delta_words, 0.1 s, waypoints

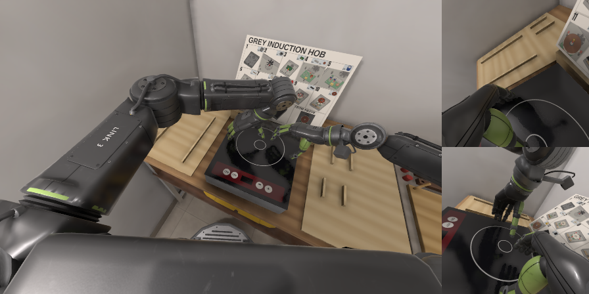R 228 443 311, -34 94 3, -63 -25 74, 75, tips 15 2 124, 21 91 125, 4 92 125, -12 93 122, -28 93 108. L 101 441 368, 22 98 -2, 92 -21 -32, 96, tips 15 12 123, 21 -104 125, 3 -106 126, -12 -107 122, -28 -104 102. Base. Head 3 55. Camera 558, 0 82 57, 100 0 0

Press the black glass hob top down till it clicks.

R right 0 tipaway 0 close 1t501501500i500500500m500500500r500500500l500500500 L left 1t500500500i500497499m500501500r499501500l500501500 B501500500 E502500
